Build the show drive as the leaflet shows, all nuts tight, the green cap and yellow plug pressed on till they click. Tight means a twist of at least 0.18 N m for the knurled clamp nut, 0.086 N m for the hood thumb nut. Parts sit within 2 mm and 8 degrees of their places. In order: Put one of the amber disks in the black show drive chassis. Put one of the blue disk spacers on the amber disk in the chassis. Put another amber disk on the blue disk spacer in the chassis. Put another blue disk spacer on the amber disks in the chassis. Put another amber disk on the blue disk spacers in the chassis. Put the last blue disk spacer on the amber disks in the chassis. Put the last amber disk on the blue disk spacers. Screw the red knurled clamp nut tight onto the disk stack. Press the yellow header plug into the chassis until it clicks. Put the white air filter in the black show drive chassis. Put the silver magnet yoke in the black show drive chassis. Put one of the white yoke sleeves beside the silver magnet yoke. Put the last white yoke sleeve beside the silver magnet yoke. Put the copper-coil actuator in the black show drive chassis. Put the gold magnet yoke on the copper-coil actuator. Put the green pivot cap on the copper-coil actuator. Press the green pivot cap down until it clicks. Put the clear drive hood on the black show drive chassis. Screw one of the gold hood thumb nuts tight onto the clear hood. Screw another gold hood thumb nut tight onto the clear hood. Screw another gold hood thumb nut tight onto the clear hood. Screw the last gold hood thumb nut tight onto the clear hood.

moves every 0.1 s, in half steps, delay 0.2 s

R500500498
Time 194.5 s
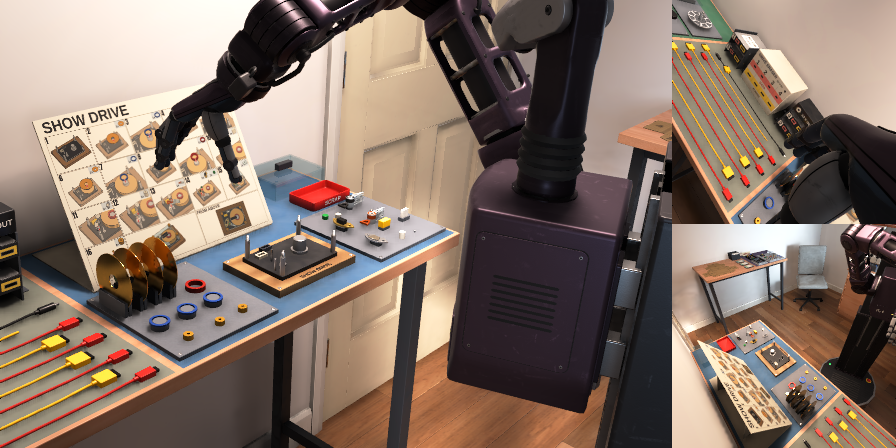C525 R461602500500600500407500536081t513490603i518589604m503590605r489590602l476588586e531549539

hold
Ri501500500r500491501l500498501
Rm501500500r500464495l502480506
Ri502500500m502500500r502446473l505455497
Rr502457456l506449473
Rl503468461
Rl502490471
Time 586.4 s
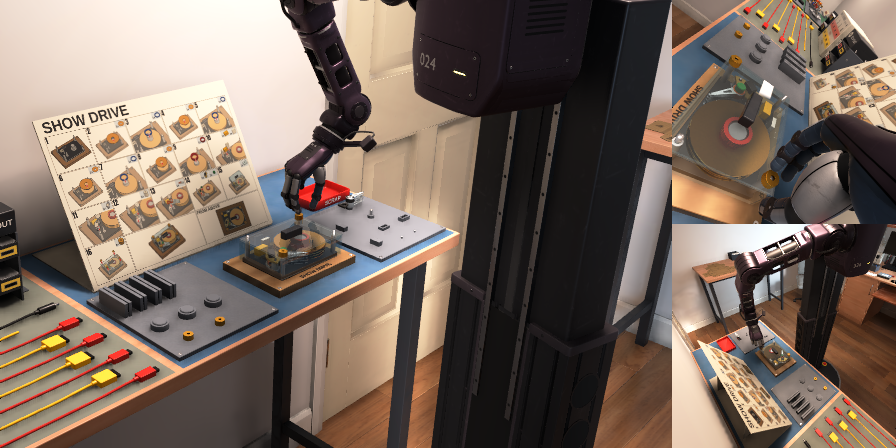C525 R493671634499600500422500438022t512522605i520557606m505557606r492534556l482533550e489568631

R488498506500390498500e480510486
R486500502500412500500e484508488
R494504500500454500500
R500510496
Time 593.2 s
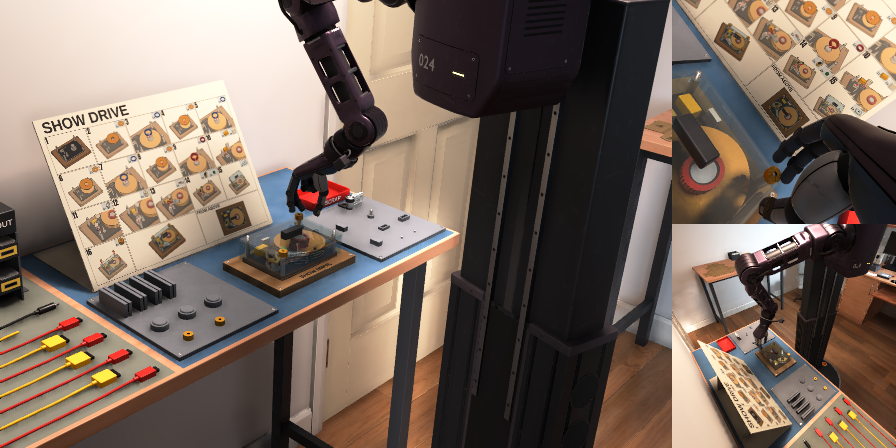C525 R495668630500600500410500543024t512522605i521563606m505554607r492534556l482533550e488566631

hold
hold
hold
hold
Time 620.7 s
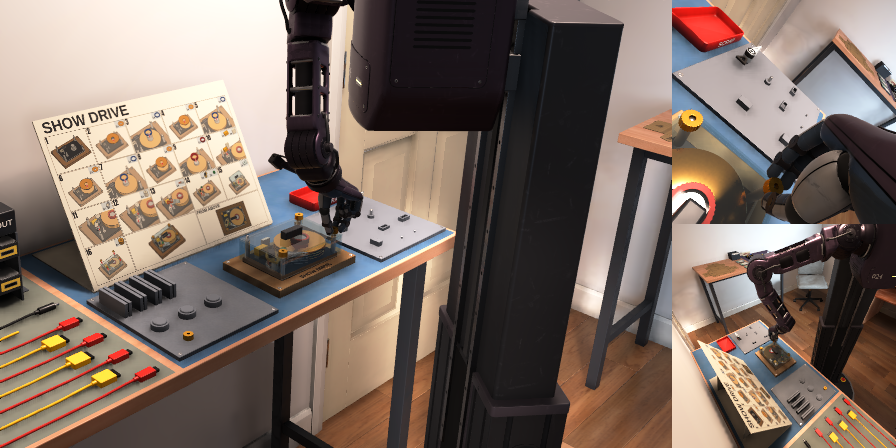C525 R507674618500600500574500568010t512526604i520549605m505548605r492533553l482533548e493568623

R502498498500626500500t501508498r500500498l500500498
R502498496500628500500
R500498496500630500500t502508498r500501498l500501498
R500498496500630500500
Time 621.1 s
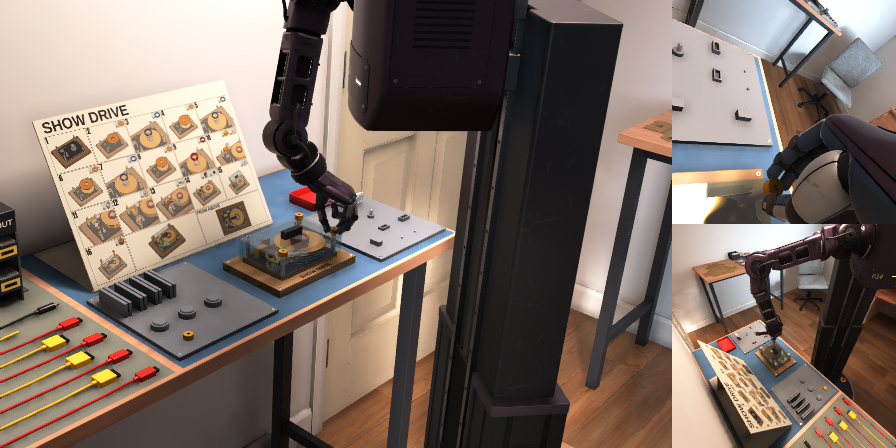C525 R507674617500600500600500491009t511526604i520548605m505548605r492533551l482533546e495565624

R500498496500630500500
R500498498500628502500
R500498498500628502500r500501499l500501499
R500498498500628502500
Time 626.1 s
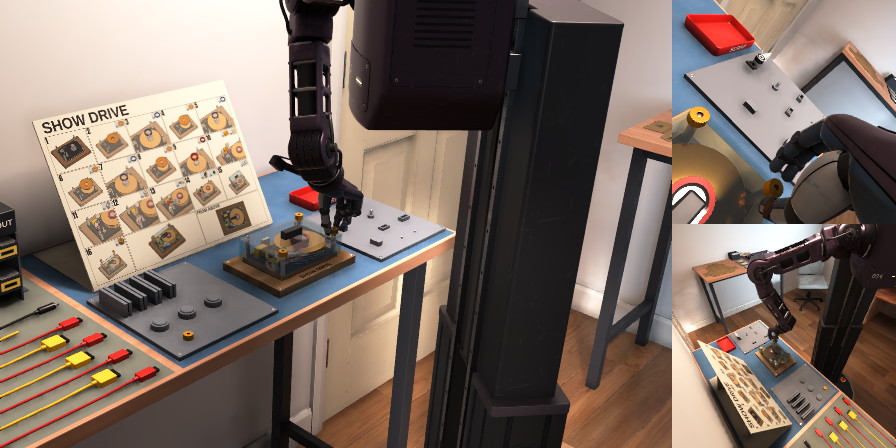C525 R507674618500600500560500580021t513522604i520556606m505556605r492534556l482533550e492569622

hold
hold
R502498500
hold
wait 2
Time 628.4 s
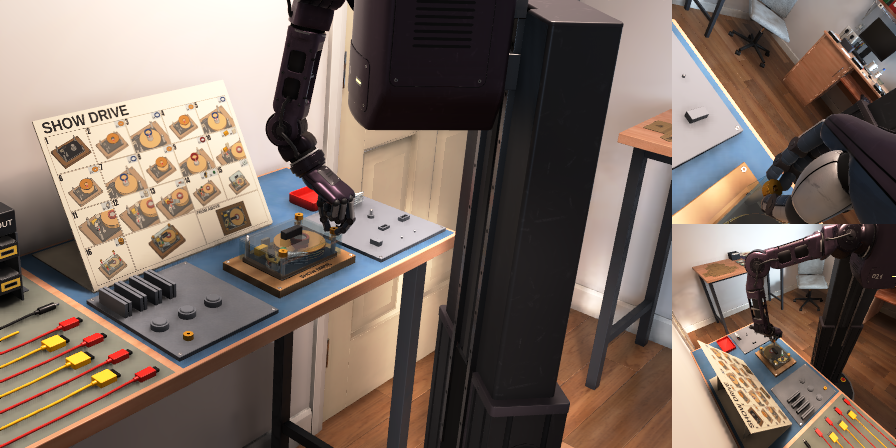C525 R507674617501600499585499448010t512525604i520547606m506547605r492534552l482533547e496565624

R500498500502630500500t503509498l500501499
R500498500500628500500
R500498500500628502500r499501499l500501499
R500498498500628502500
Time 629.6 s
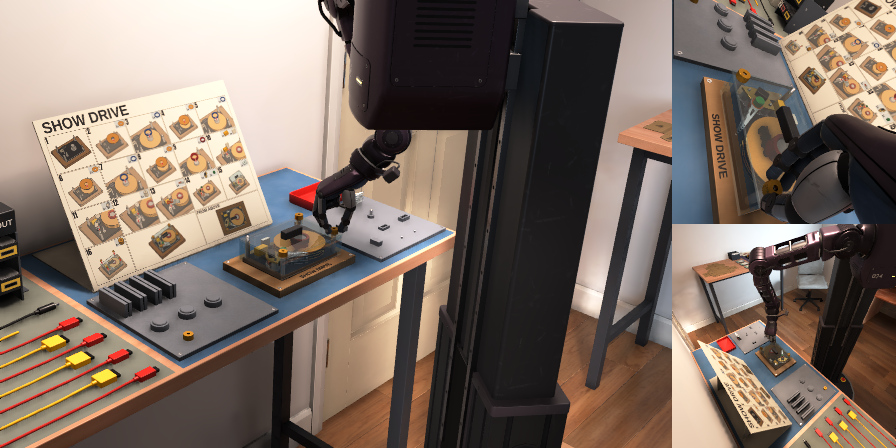C525 R506674617500600500400500508009t513525605i520547606m505547605r491535548l482534544e507568626

R502500496502534500500
R502500496
hold
Rt501506499m500497499
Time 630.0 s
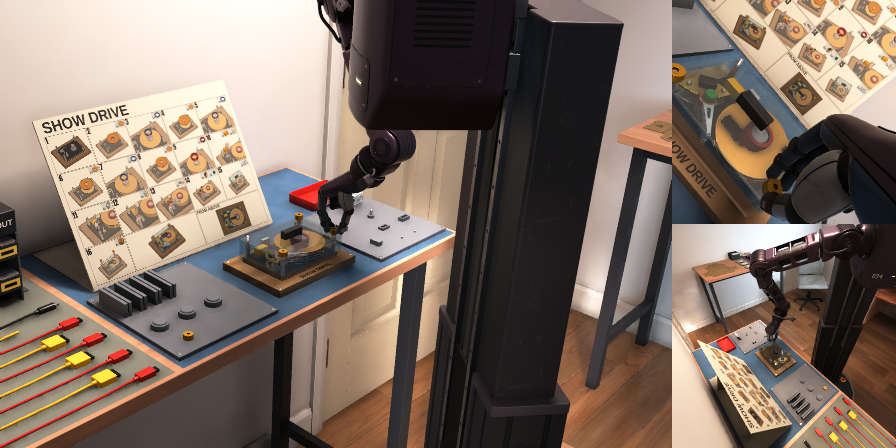C525 R506674618500600500414500551009t513526604i520548606m505547605r491535548l482534544e507570625

Rt501503499i500497499m500499499
Rt500499500i500499500m500499500
R500498496500490500500t500498500i500502500m500502500
R500498496500474500500t500496500i500504500m500504500
R500500496500444500500t500495500i500508499m500508499r500500501l500500501
R498500498500408500500t500498500i499507499m500508499r500500503l500500502
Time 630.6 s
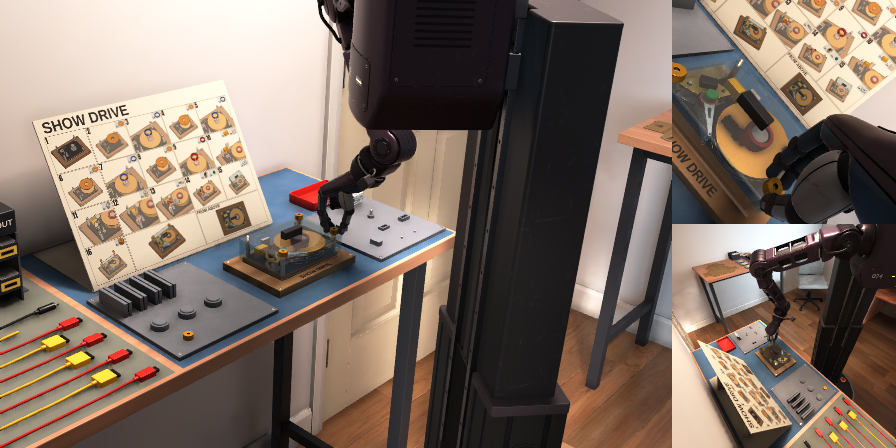C525 R507674618500600500413499549012t513525605i520549606m505548606r491535548l482534544e507570625

R498498498500384498500t500501500i499504500r500500503l500499503
R498498498500374498500m500501500r500500503l500500503
R500498498500374500500i500499500l501498503
R500498498500372500500r500500502
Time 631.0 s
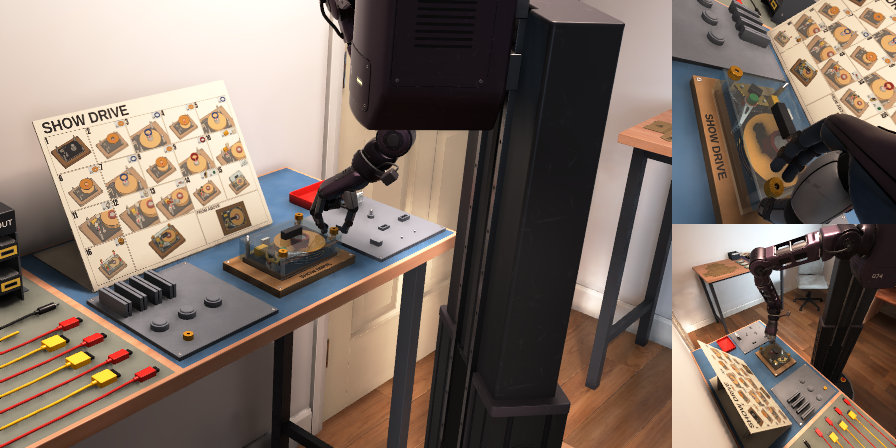C525 R507674617500600500401500484023t513522605i520557606m505557605r491535551l482534546e507568626

R500498496500372498500l501499502
R500498498500372498500r500500501
R500500498500374498500r500500501
R498500498500374498500r500499501
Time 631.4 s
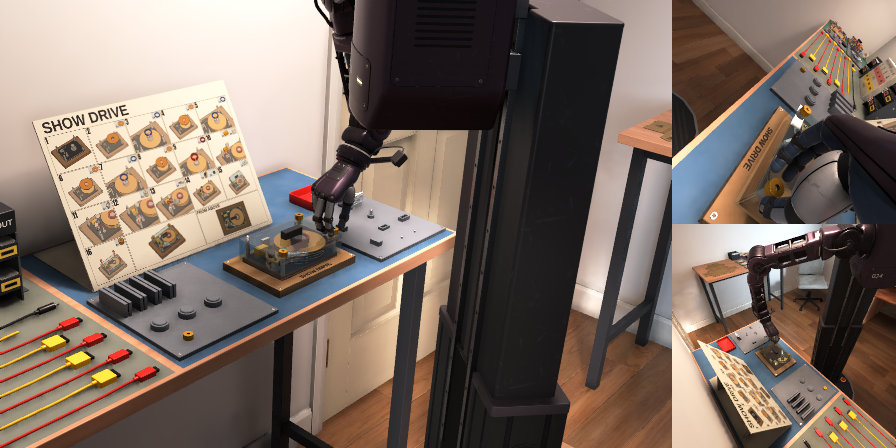C525 R507674617500600500451500413021t513523605i520556605m505556605r492535554l482532549e504566626

R498498498500374500500
R498498498498374500500
R500498498500370498500r500499501
R498500496500372498500
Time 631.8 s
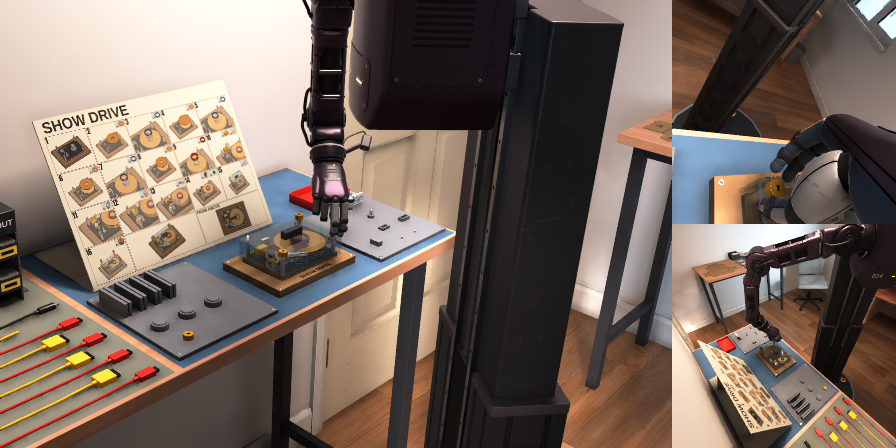C525 R507674617500600500525500403021t513523605i520556605m505556605r492534555l482533550e501565625

R498500496500372498500
R498500496500372498500
R498498496500372500500e480506494
R498498496500372500500
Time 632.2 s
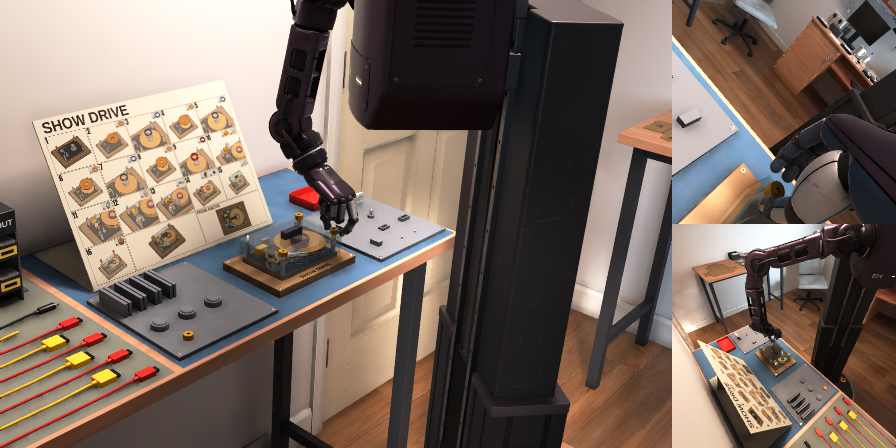C525 R507674618500600499595500469021t513523605i520556605m505556605r492534556l482533550e496565624

R498498496500372500500
R498498496502372500500
R498498494502398500500
R498500492500444500500
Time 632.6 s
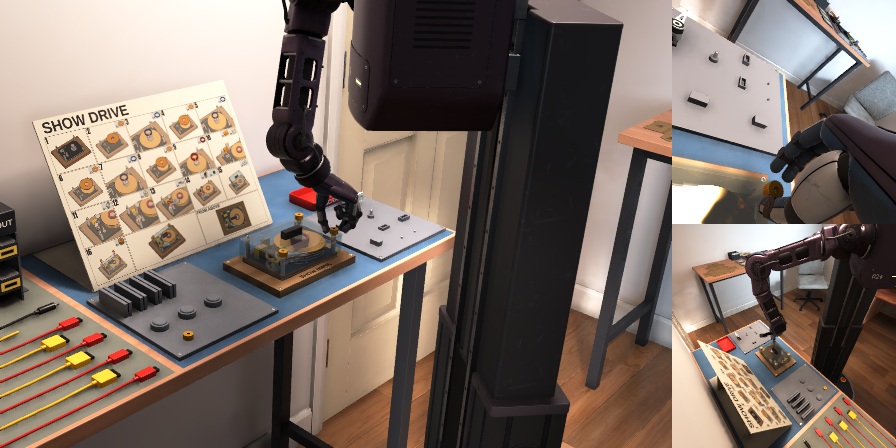C525 R507674618500600499589500545021t513523605i520556605m505556605r492534556l482533550e494567623

R500500496500484500500
hold
hold
R500498496t500505500i500495500m501496500
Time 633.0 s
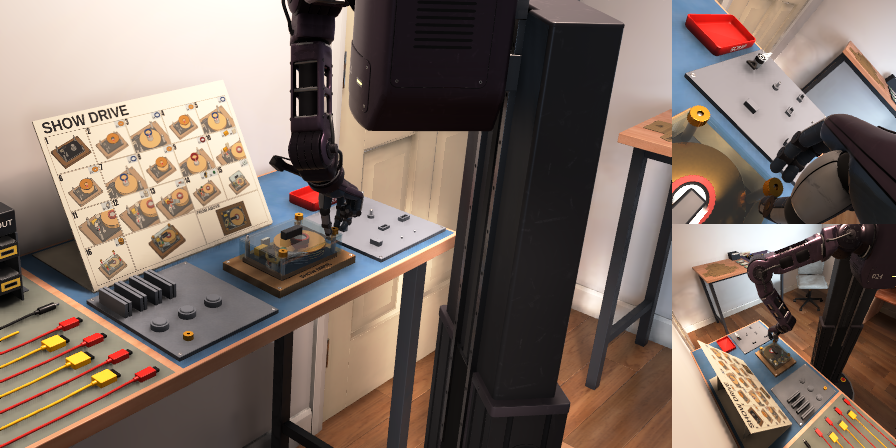C525 R507674618500600500560500580021t513523605i520556605m505556605r492534556l482533550e493570623

hold
Rt500505500i500495500m500496500
R500498498500502500500t499500500i500494500m500496500
Rt500499500i500495500m500496501
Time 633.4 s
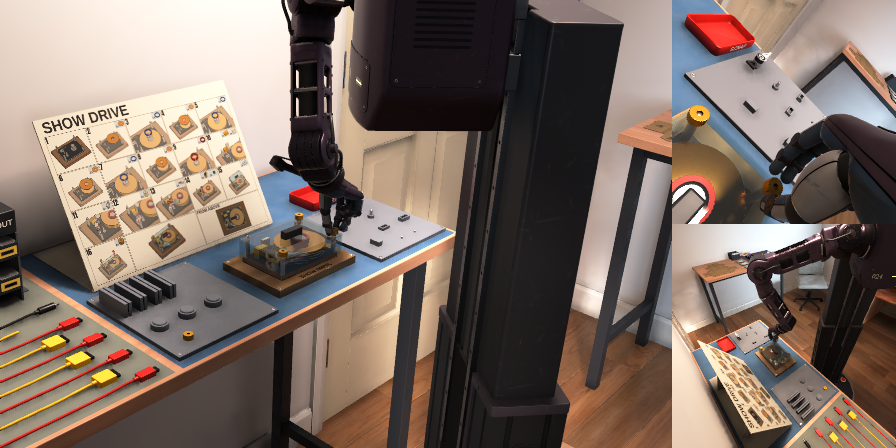C525 R507674617500600500560500580014t513526605i520552605m506553605r492534556l482533550e493570623

R500500498500504500500i500499499m500496500
R500500498500516500500m500495500
R500500498502538500500t500503499i500499499m500498499
R500498498502574500500t500508498i499495499m500498499r500500499
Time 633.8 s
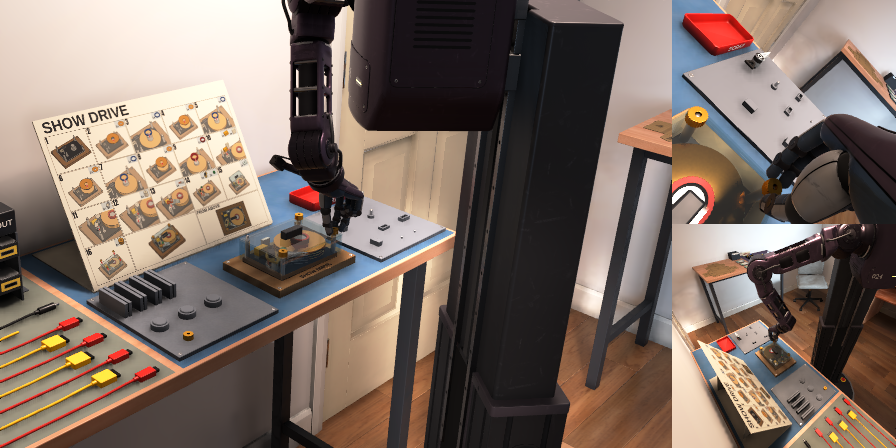C525 R507674618500600500562500579012t513524605i520549605m505549606r492534556l482533550e494569623

R500498498500604500500t501511497i499494499m499497498r500500497l500500498
R500498498500624500500
R500498498500628500500
R500498498500628500500t503509498r500500498l501500498
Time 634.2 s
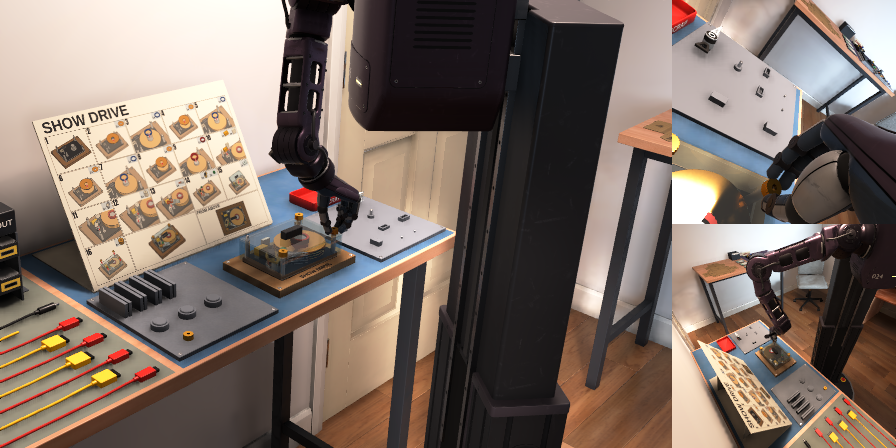C525 R507674617500600500590500544010t511525605i520548605m505548605r492534554l482533549e494567623

R502498498500628500500r500500498
R502498498500628500500r500500498l501500498
R500498498500628502500
R500498498500626502500t504509498r500501498l500501499
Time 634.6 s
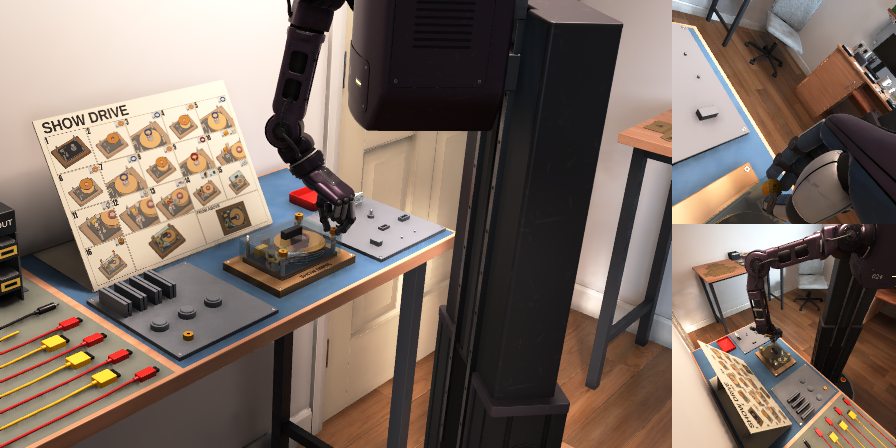C525 R507674617501600500591499458009t511525605i520548605m505547605r492533552l483533547e497565625

R500498498500628502500
R500498498500628500500
R500498498500628500500i499495498r500501499l500501499
R500498498500628500500e516506500
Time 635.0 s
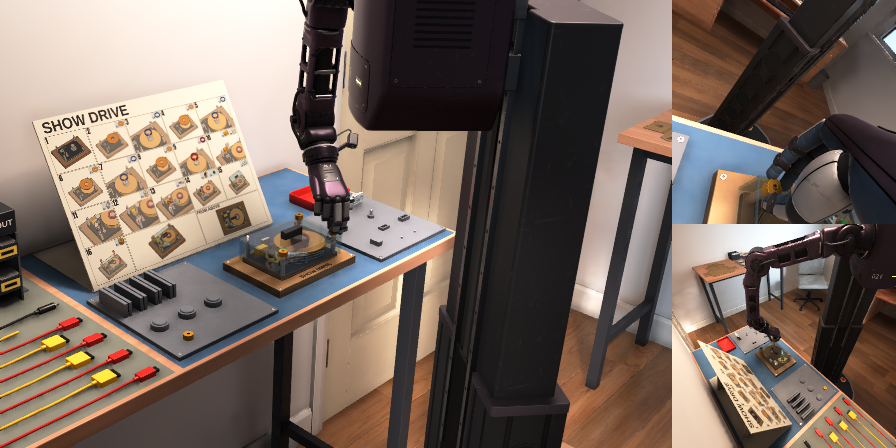C525 R507674617500600499514499401009t512526605i520548605m505547605r492534550l482534545e502565626

R502498498500628502500
R500500498502628502500
R502498498502628500500
R502498496500630500500
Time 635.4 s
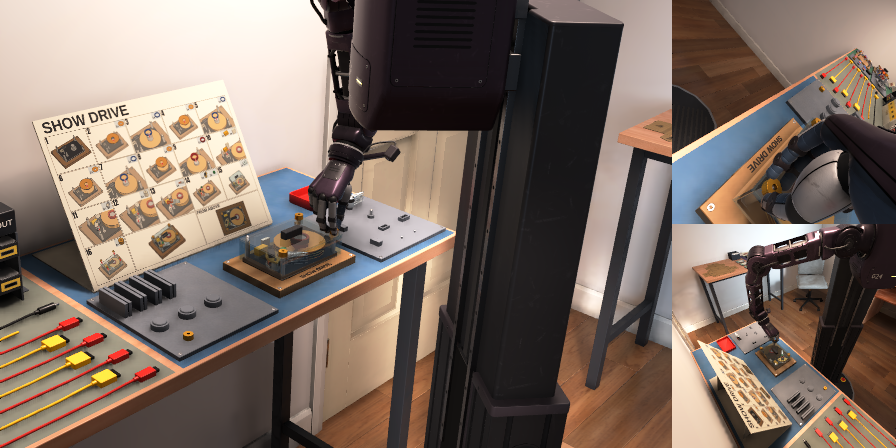C525 R506674617500600499440499420009t512526605i520548605m505547605r492535549l482534544e505566626

R500498496500628500500
R500500498500628500500
R502498496502620500500
R502498496502578500500i499494498m501499499r499501499
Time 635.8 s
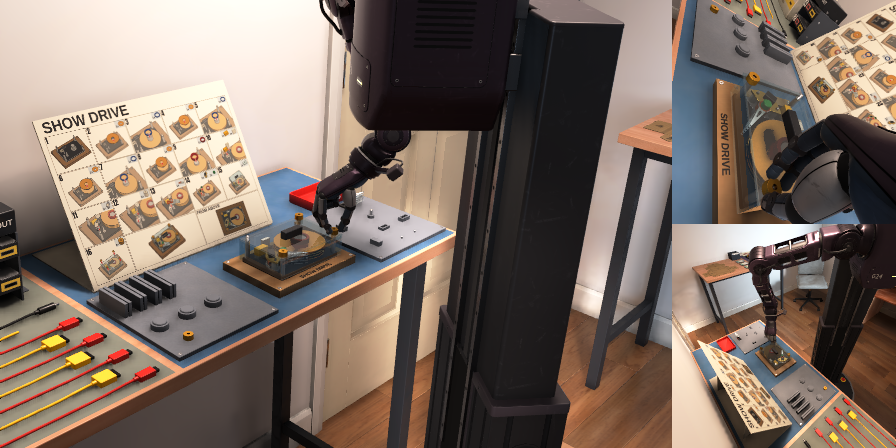C525 R506674618500600499400500496009t512526605i520548605m505547605r492535549l482534544e507568626

hold
R500498496500506500500t503507498m500498500
Rt502506499i498495499m500499500r500500501
Rm500498500l500500501
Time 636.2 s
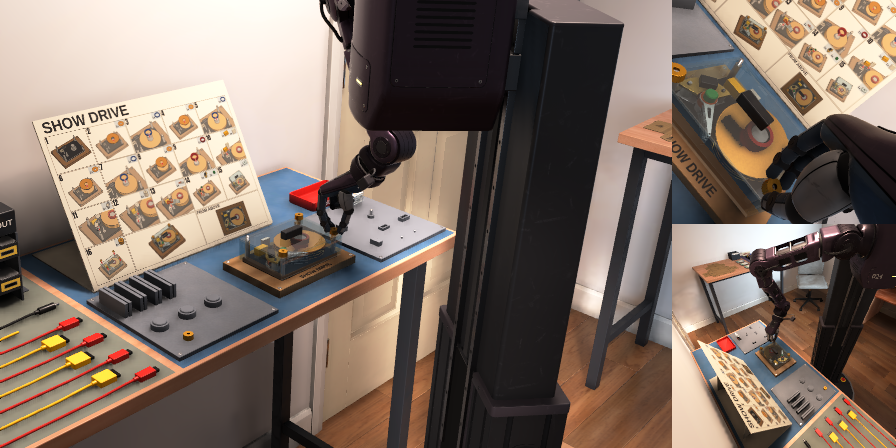C525 R507674618500600500414500551009t512526605i521548605m505548605r491536548l482535544e508570625

hold
R500500496t503506498
R498500494
hold
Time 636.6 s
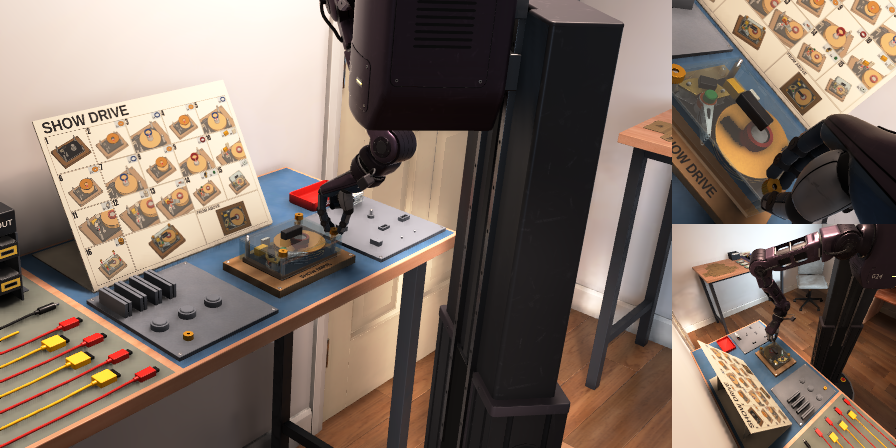C525 R507674618500600500414500551010t512526605i520549606m506549606r491535549l482535545e508570625

Ri499494498m500497499
Rt503507498
Rt502508498i499493497m500497498
Rr500500499l500500499
Rt501504499i499497499m500498499
R498498494500498500500t501500500i500500501m500500501r500500501l500500501
R498498494500490500500t500498500i500503500m500502500r500500501l500500501
R498498496500474500500t500496500i500504500m500504500
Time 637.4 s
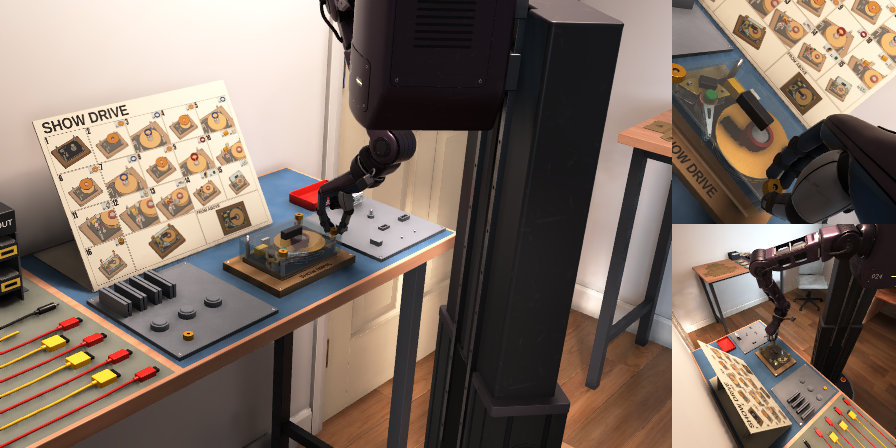C525 R507674617500600500414500551011t512526605i520549606m506549606r491535549l481535544e508570625

R498500496500444500500t500494500i500509499m500508499r500500501l500500501
R498500498500408500500t500497500i500506499r500499503l501499502
R500500498500384500500t500501500m500503500r500499504
R500498498500374498500t500502500r500499504l500500501
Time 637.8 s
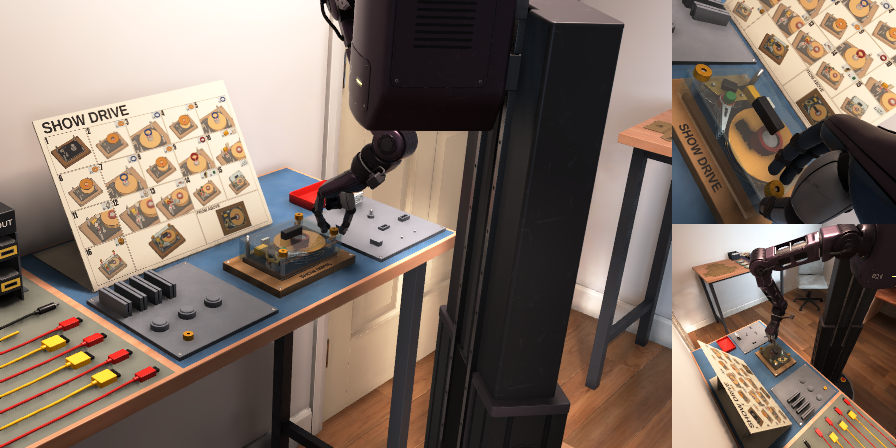C525 R506674617499600500404499527021t512521605i520555606m506555605r491535550l481535546e508569625

R500498498500372498500l500500501
R500498498500372500500l500500501
R500498498500374500500r500500501l500500501
R500498498500372498500l500500501
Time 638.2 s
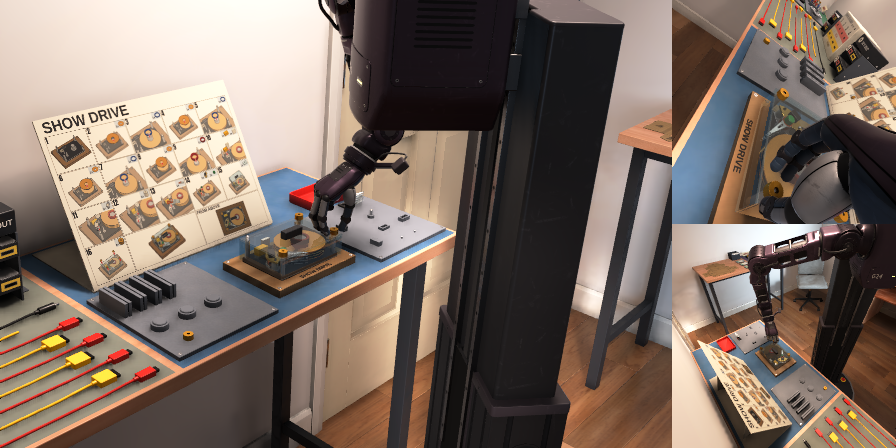C525 R507674617500600500418500443021t513523605i520556605m506556606r492534555l482534548e507567626

R500498498500374498500
R500498498500370500500e470498496
R500500498500372500500
R498500498500374498500
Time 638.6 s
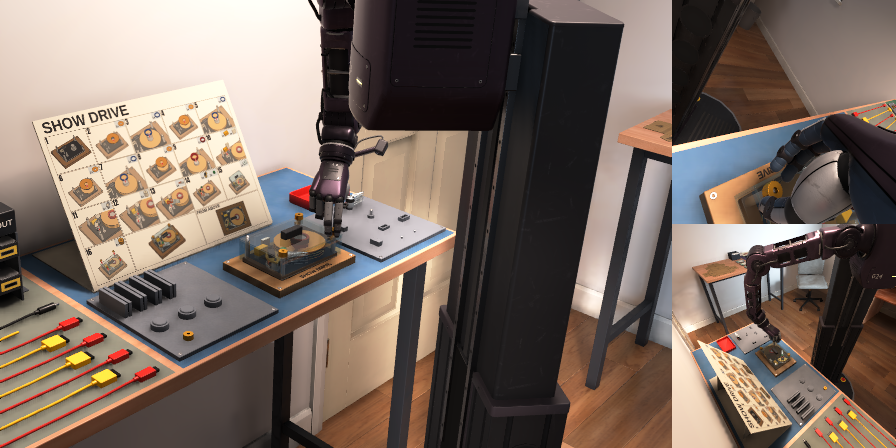C525 R507674617500600500504500400021t513523605i520556605m506556606r492534555l482534549e502565626

R498500498500372498500
R498498498500372498500
R498498496500372500500
R498498496500370500500
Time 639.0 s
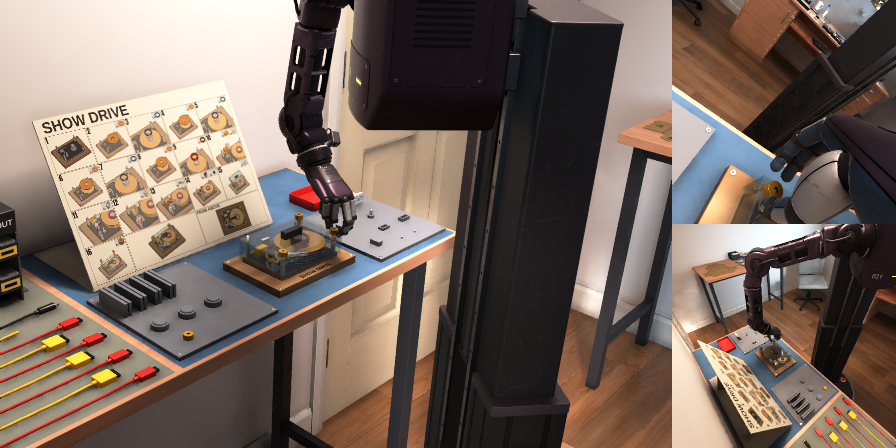C525 R507674617500600499573500431021t513523605i520556605m506556606r492534555l482534549e498565625

R496500496500372500500
R496500496502374500500
R498498496502372500500
R498498496502370500500e488520492
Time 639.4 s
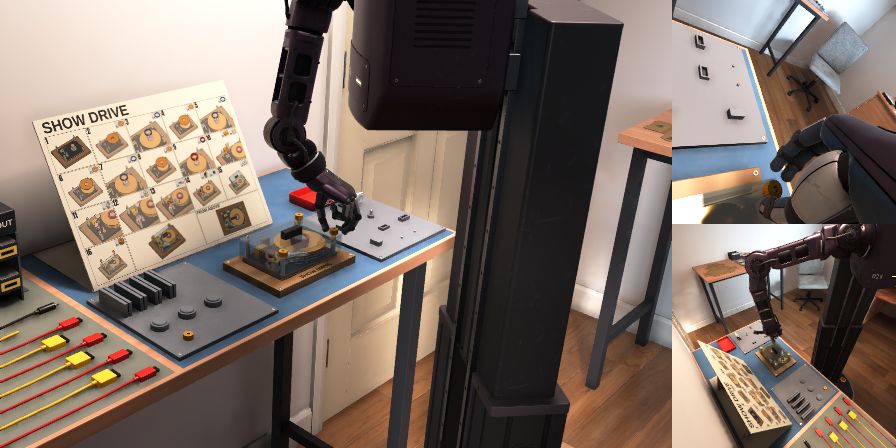C525 R507674618500600499597500524021t513523605i520557605m506556606r492534555l482534549e494566624

R498498494500398500500
R496500492500446500500
hold
hold
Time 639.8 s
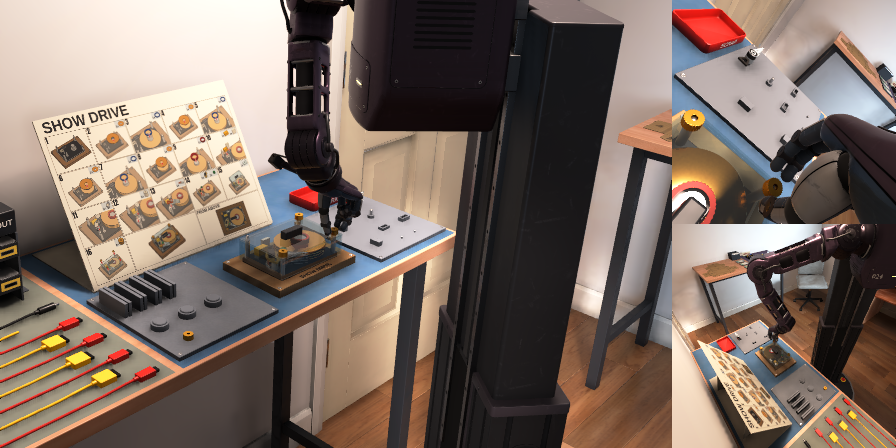C525 R507673617500600500562500579021t513523605i520557605m506556606r492534555l482534549e493569623

hold
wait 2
R502498500
hold
hold
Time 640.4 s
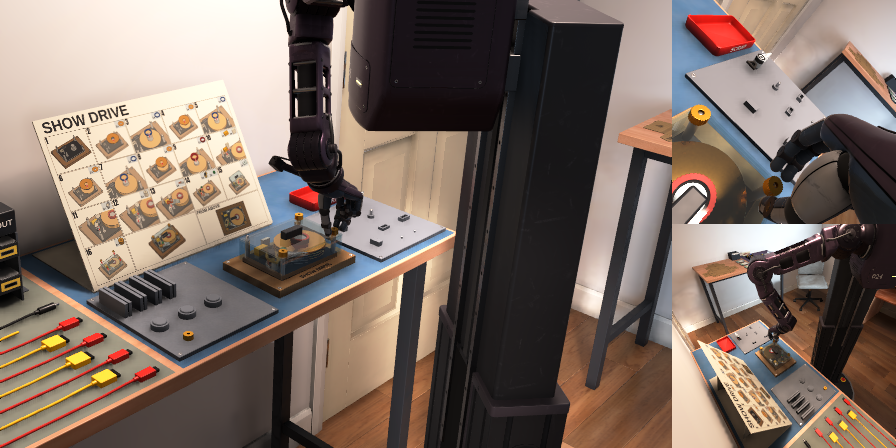C525 R506674617500600500560500580021t513523605i520557605m506556606r492534555l482534549e493570623

R500500498
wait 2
Rt500505500i500496501m500494500l501499501
hold
R500500498500502500500t500505500i500495500m500494500
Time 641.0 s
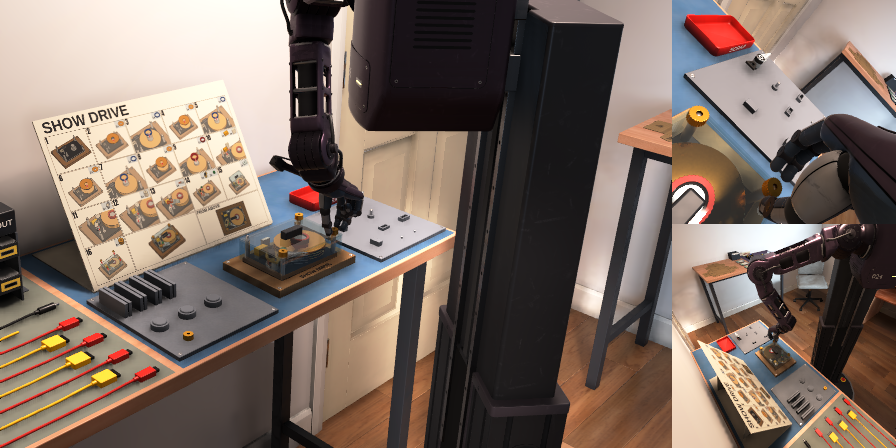C525 R507674618500600500560500580021t513523605i520556605m506556606r492534555l482534549e493570623

Rt500500499i500493500m500494500
Rt500499500i500493500m500494500
R500500498500504500500i500493499m500499499
R498500498500516500500t500505499i499498499m499497498
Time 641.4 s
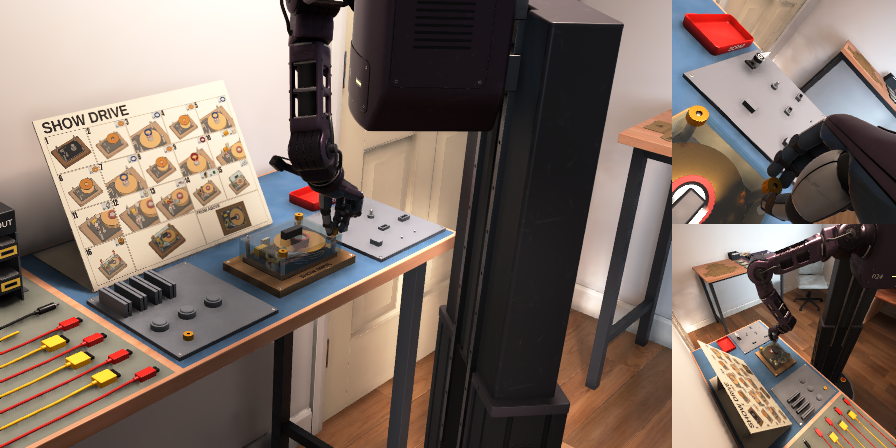C525 R507674617500600500561500580012t513525605i521550606m506549606r492534555l482533550e493570623

R498500496500536500500t501511497i499498498m499496497r500500498l500500499
R500498496500574500500t501508498i499499499m500497499l500500498
R502498498500606500500i499498499r500500497
R500498498500624500500i499497499l500500498
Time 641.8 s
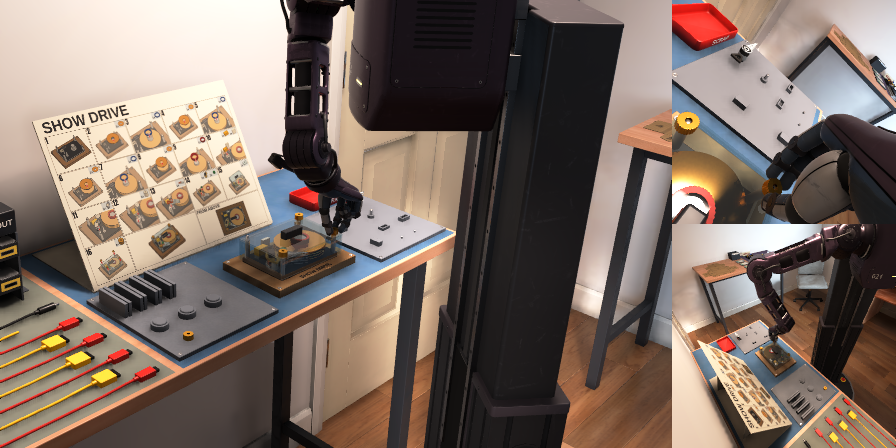C525 R507674617500600500579500561009t512526604i521549605m505547605r492534554l482533549e493568623

R500498498500626500500i499496499r500500498l500500498
R502498498500628500500t502508498r500500498
R502498498500628500500t502509498m500497499r500500498l501501498
R502498498500630500500t502508498r500500498
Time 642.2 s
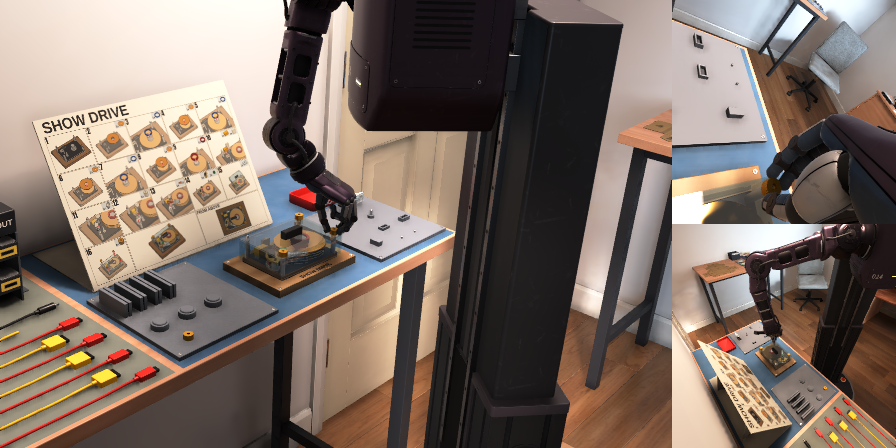C525 R507674617500600500600500490010t512526604i520549606m506547605r492534552l482533547e495566624

R502498498500628500500r500501498
R502498498500628500500l500501499
R502498498500628500500
R502498498500626500500
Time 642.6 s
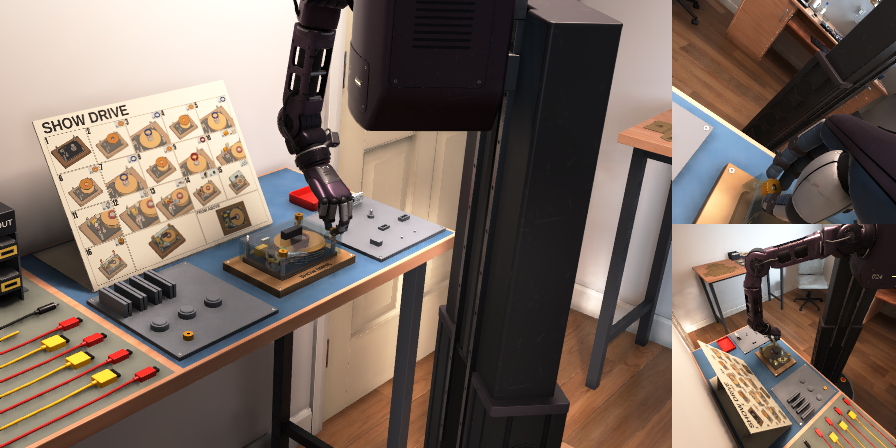C525 R507674617500600500545499411009t511526604i520548606m506547606r492534550l482534545e499565625

R502498498500626502500t504509498r500501499
R502498496500628502500
R502498496500628500500
R502498496500628500500
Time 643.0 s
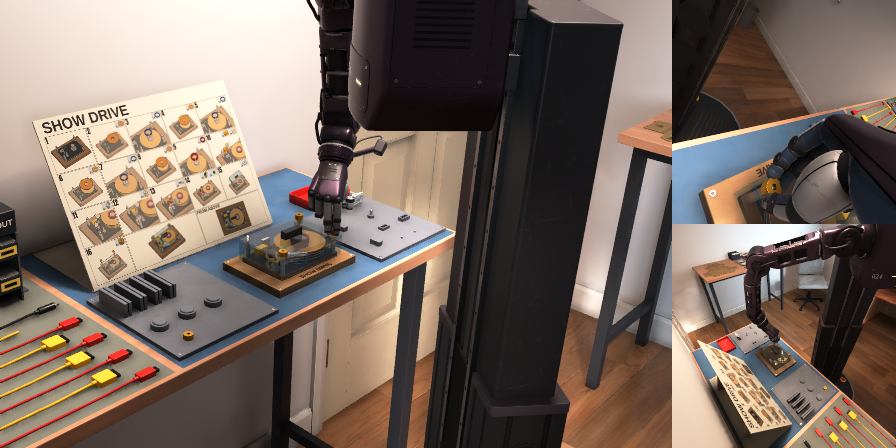C525 R506674617500600500469500405009t512526605i520548606m506547606r492535549l482535544e503566626

R502498496500630500500e510512498
R502498496500630500500
R500498496502626500500
R500498494502628500500
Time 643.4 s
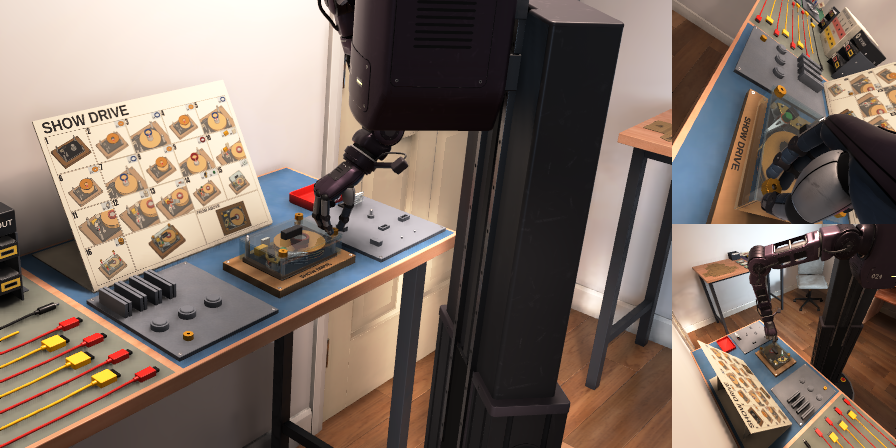C525 R506674618500600499407500464009t512526605i520549606m506548606r492536549l482535544e507567626

R502498494502620500500
R502498494500578500500
R500498494500534500500
hold
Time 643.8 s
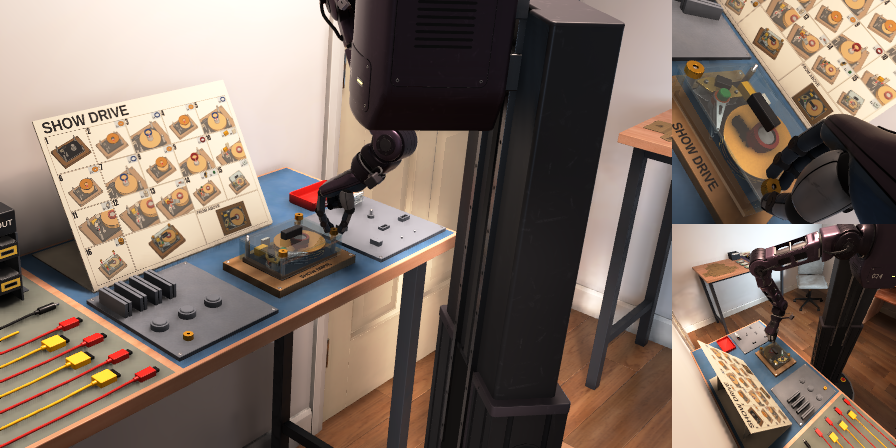C525 R507674618500600500413500549009t513526605i520549606m506548606r492536549l482535544e508570625

hold
Rt502506499
Rt501502500i500499500m500499500
Rt500499500i500501500m500501500
Rt500497500i500503500m500503500
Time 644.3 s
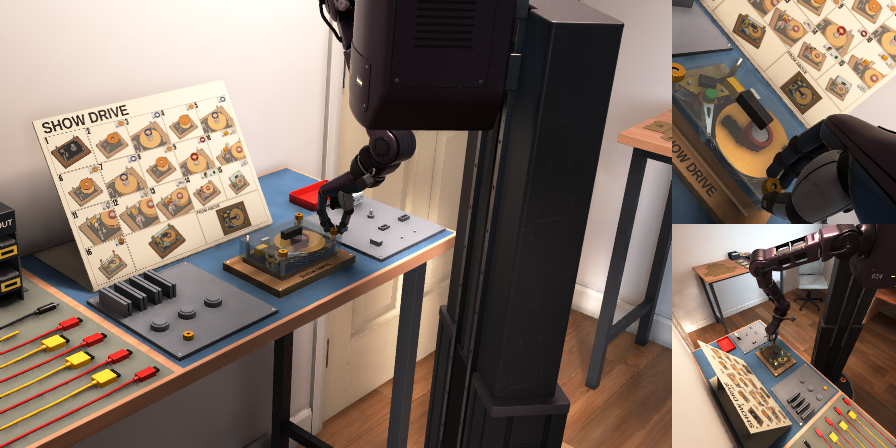C525 R507674618500600500414500551011t512526605i521549606m506549606r492536549l482535544e508570625

Rt500495500i500505500m500505500
Rt501494500i500508500m500509499r500499502l500499502
Rt501498500i499506500r500499504l500499503
Ri499503499m499503499
Rr500500503l500500502
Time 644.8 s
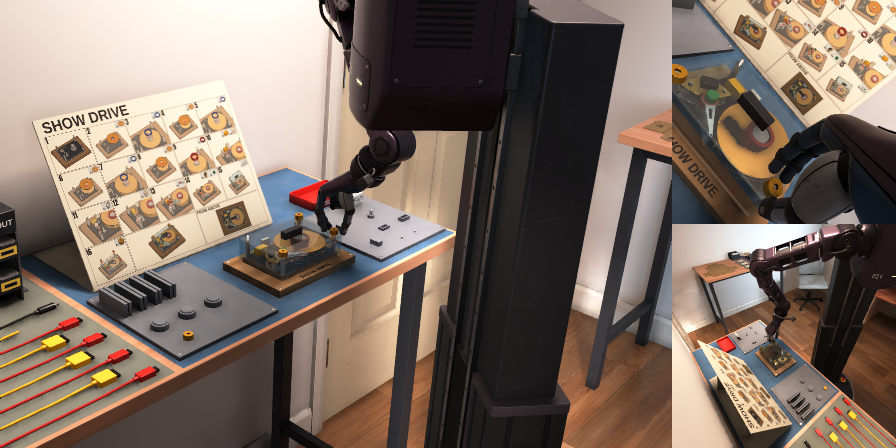C525 R507674617500600500414500551023t512521605i521556606m506556606r492535550l482534545e508570625

hold
R500498498m500499500r500500502l500500501
R500494498l500500501
R500488498500498500500i500499500l500500501
R498486498500492500500r500499501l500500501
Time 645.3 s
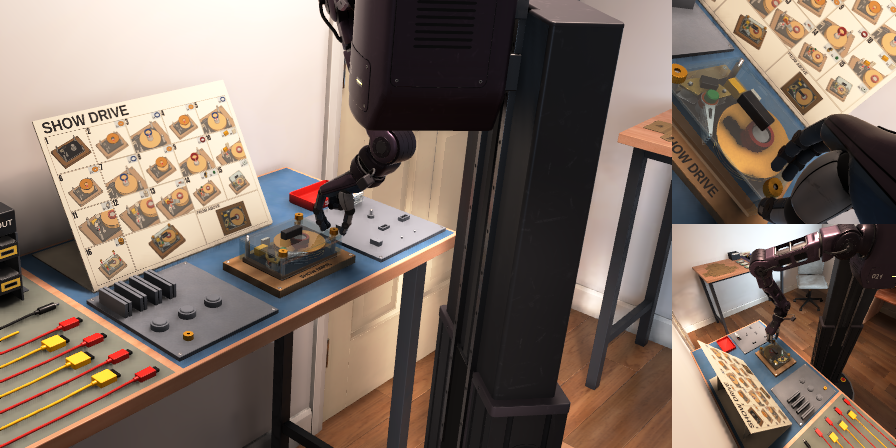C525 R507674617500600500414500551023t513521605i520557605m505557605r492535554l482534548e508570625

R500484498500480500500
R502490498500446500500l501499501
R508496498500412500500
R512500500500392500500
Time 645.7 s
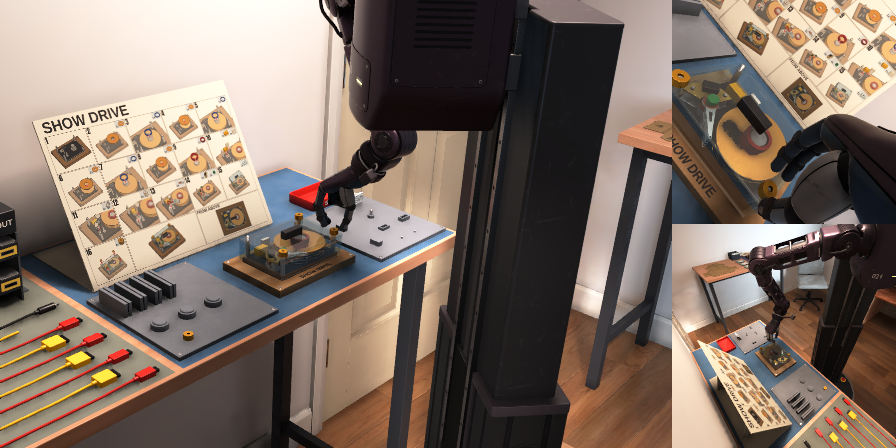C525 R507671617500600500411500546023t513521605i520557605m505557605r492534555l482534549e507568626

R512500504500390500500
R508500508500390500500
R506498510500390498500
R502498514500388498500
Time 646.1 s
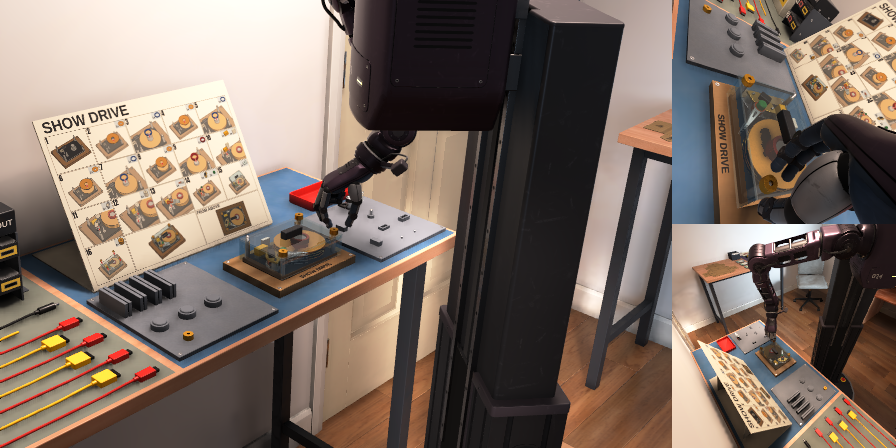C525 R509671618499600500402499480023t513521605i520556605m505557605r492533555l482533550e508566626

R496498516500388498500
R490500512498390500500
R486500506500396498500
R490502500500432498500
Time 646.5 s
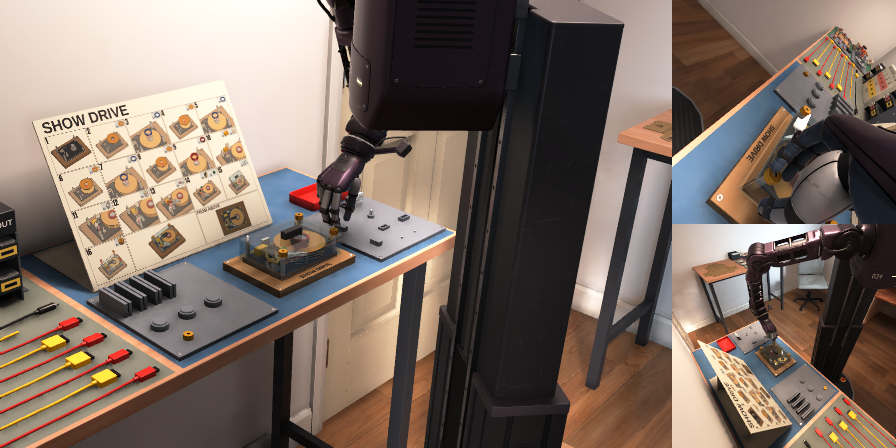C525 R509671621500600500444500417023t513521605i520556605m505557605r492533555l482533550e506564626

R494506498
R500510496
R500514496
R502514496500504500500
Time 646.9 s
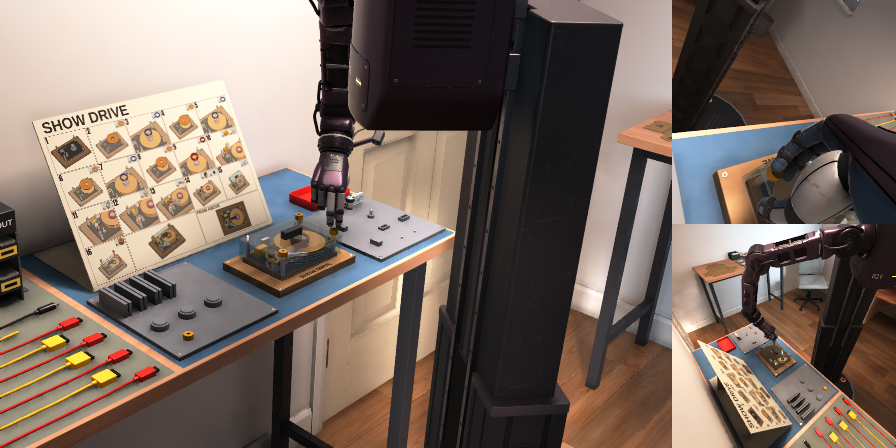C525 R507672623500600500490500401023t513521605i520556605m505557605r492533555l482533550e503566626

R502518498500510500500i500501501
R506518498500532500500i501502501
R510518498502556500500m501503502
R512518496502570500500i501505502e508516496
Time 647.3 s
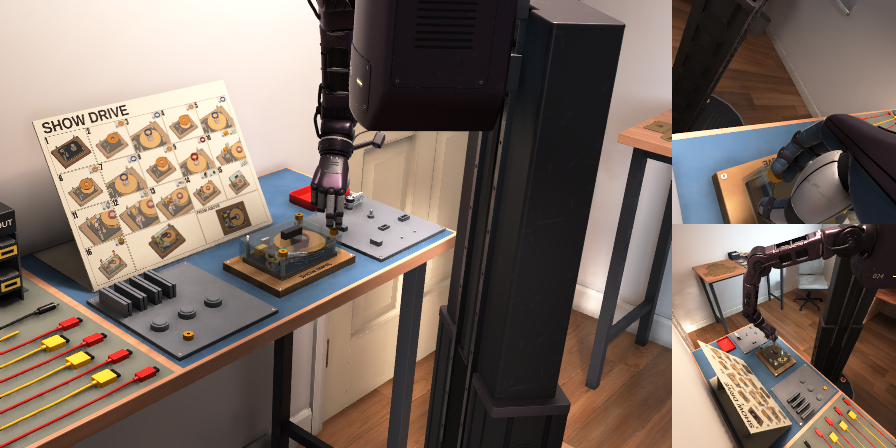C525 R507672622500600499487499401021t513521605i519554604m505555604r492533555l482533550e504567626

R514516494502570498500e510516498
R514516492502572498500i501506503m500504503
R514516492504572498500i501508503
R512518488502572496500i501509503
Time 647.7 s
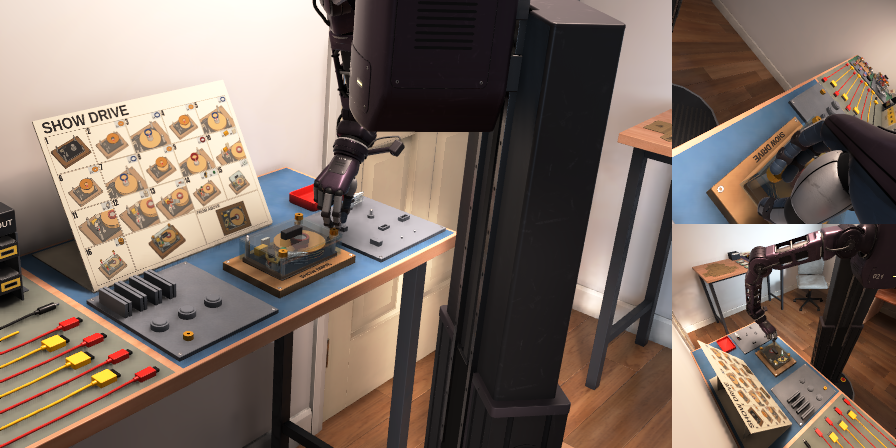C525 R509673621499600498447498415020t513521605i520553604m505555604r492533555l482533550e505568626

R512518486502572496500i501510502
R510518486500570496500i501511502
R508518484500572496500i501512502
R506518482500572496500i502513502
